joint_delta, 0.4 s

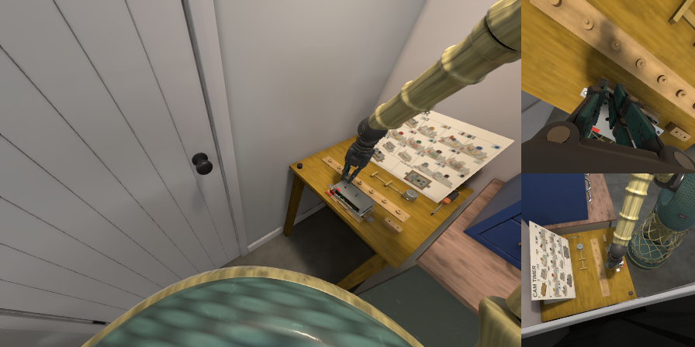R joints 142 10 3 111 -22 -32 46, 699 -267 873, 1 -2 -100, -52 -85 1, 15. Torso joints 563. Camera 130 14 1413, 69 12 -72, 17 -98 0

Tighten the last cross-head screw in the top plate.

R484596588503302454140500
